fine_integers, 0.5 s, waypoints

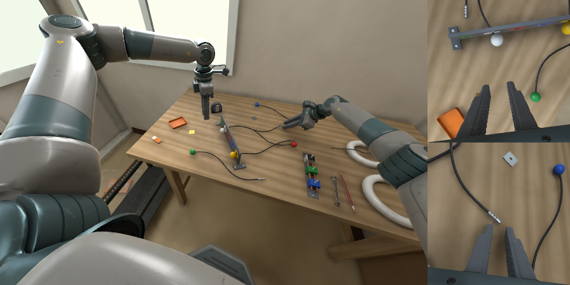R 888 -89 25, 32 51 -80, 94 -5 34, 22. L 630 295 156, 0 0 -100, -80 -60 0, 30. Camera 130 33 556, 63 28 -73, 40 -92 0
88836,-8895,2461,-19711,-20746,-9358,2153,62987,29541,15571,28106,-14020,-73,2968

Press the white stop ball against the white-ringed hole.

88231,-9311,5012,-19723,-20748,-9349,2153,62981,29544,15573,28114,-14018,-52,2968
